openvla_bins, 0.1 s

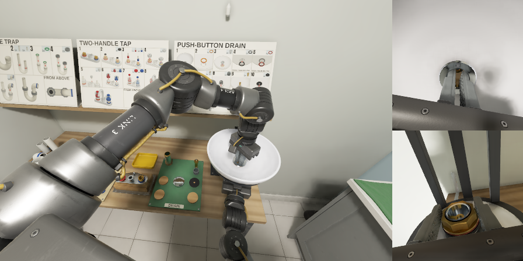R 186 168 657, 24 -73 64, -97 -16 19, 54. L 185 129 620, 0 77 64, -52 -54 66, 9. Base. Head 21 40. Camera 1469, 0 -77 -64

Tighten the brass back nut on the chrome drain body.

128 128 128 128 118 120 102 128 128 128 128 159 154 39 128 128 128 128 128
